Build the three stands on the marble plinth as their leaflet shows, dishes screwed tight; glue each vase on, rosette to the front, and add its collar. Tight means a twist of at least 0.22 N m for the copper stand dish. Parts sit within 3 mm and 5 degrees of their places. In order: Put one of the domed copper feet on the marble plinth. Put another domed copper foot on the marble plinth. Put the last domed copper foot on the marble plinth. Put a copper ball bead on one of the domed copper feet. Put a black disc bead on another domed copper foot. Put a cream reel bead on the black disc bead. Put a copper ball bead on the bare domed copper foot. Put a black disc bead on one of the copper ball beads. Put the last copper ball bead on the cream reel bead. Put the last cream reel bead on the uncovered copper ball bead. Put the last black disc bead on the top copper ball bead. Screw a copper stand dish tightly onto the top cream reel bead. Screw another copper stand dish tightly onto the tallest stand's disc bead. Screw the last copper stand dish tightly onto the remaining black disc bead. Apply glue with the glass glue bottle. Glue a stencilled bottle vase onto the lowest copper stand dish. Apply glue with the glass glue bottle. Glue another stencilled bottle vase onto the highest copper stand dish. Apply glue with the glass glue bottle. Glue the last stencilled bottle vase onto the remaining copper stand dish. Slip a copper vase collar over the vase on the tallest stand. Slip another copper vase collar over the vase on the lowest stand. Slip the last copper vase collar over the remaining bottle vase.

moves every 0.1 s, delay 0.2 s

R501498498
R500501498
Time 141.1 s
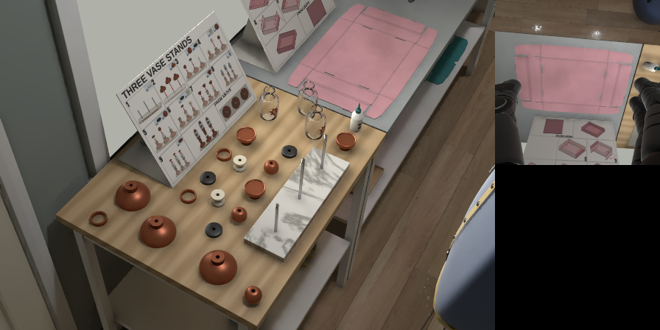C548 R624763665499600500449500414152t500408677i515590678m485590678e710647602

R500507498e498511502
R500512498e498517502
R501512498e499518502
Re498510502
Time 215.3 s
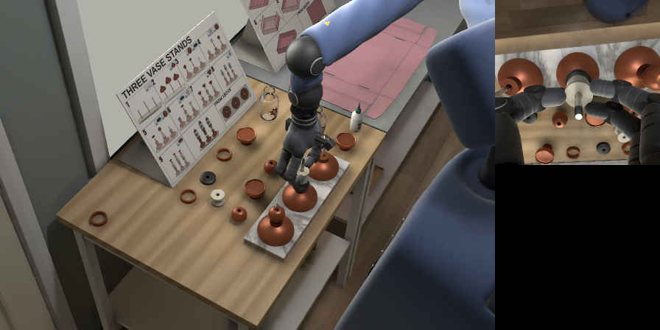C548 R537820532502600498434500424025t500474658i515524660m485521659e621695582

hold
Rt500504499i500496499m500497500
R500498499t500501500i500499500m500499500
Rt500499500i500501500m500501500
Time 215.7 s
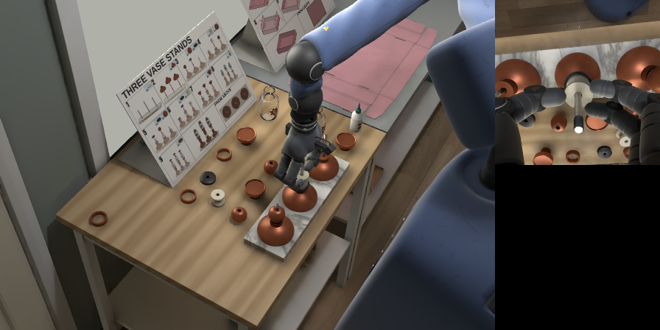C548 R537822532502600498434500424025t500474658i515524660m485520659e621695583

R500497499t500498500i500502500m500502500
R498489500t500497500i500503500m500503500
R496483505500502500500t500496500i500504499m500504499
R488493518501510500500t500492500i500508500m500511500e503496500
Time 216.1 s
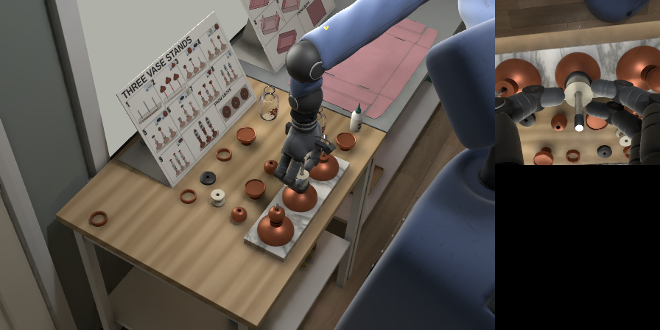C548 R537821532502600498435500424029t500472659i515526660m485522660e621695582

R480511530501518500500t500494500i500506500e497507501
R474524538501522500500m500507501e493517502
R474528541501522501500e491519501
R476527538502520501500e491520501
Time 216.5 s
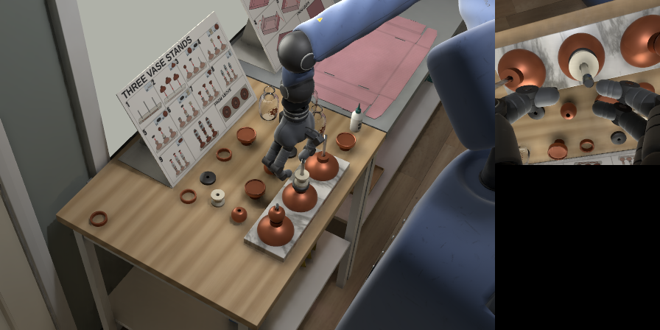C548 R530823543501600498420500440045t500465659i515533660m485533660e620696583

R479522533502518501500e490519500
R484517524502514501500e492516500
R489511516502510501500e497510501
R494504508
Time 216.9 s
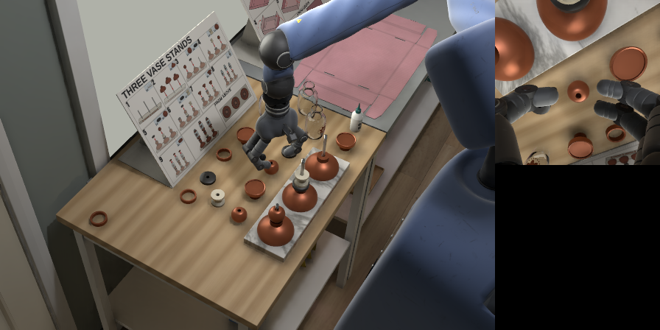C548 R521833558501600499407501463046t500464659i515533660m485533660e615702583

R498501501501502501500
hold
hold
hold
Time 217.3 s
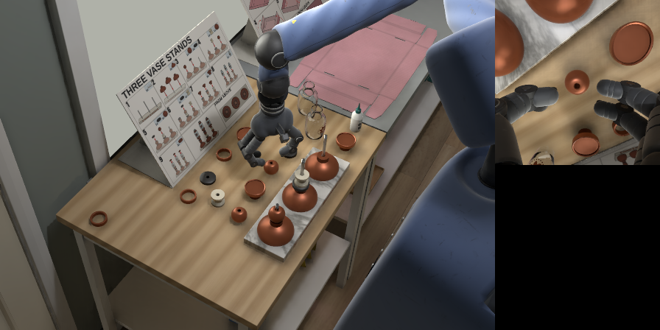C548 R519835560500600500406500467046t500464659i515533660m485533660e615704583

hold
R500499500
hold
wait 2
R501507498
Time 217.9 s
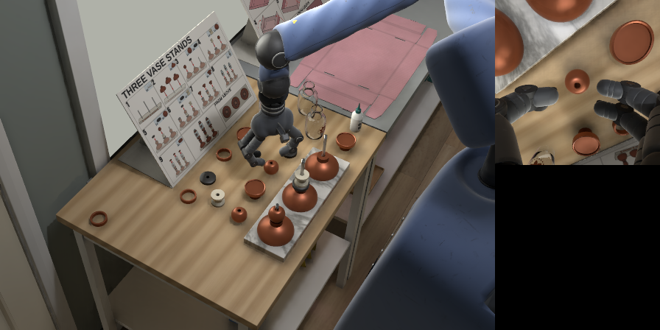C548 R519835560500600500406500467046t500464659i515533660m485533660e615704583

R502516497
R502521497
R501520498
R500516498
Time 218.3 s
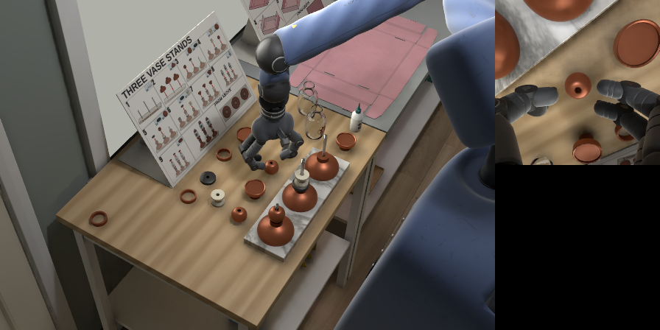C548 R520841560500600500406500467046t500464659i515533660m485533660e614707583

R500511498
hold
R500500499
hold
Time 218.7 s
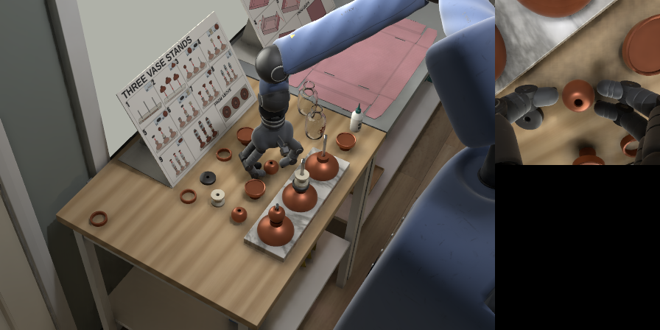C548 R520846560500600500406500467046t500464659i515533660m485533660e613711583

hold
Rt500503500i500496500m500496500
Rt500504500i500495500m500495500
Ri500495500m500495500
Rt500506500i500495500m500495500
Ri500495500m500495500
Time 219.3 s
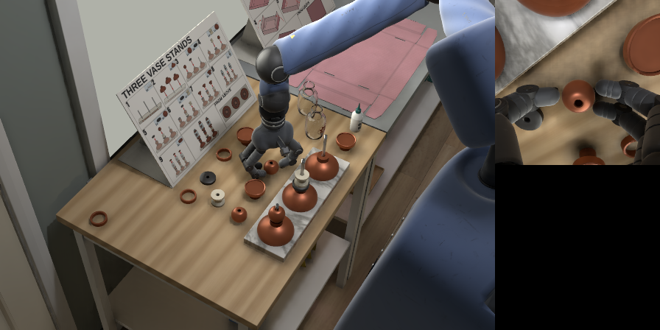C548 R520846560500600500406500467040t500467659i515530660m485530660e613711583

Rt500499500i500499500m500495500
Rt500500499i500499499m500499500
Rt500503498i500497498m500499499
Rt500506497i500496498m500498498
